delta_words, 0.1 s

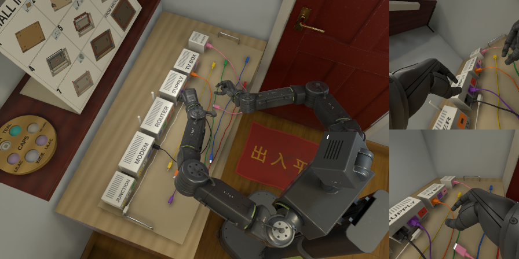R 142 1277 788, -75 63 19, 24 -1 97, 12, tips 12 22 105, 13 57 105, 5 36 63, -9 34 56, -19 34 49. L 18 1226 717, -10 88 46, 20 47 -86, 3, tips 12 -28 105, 13 -51 106, 5 -36 62, -8 -34 56, -18 -33 50. Base. Camera 1397, 3 91 41, 100 -3 0

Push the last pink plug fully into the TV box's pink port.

R left 1 open 1t500499500i500500500m500500499r500500500l500500500 L left 1 open 1t500500500i500499500m500500500r500500500l500500500 B480545459
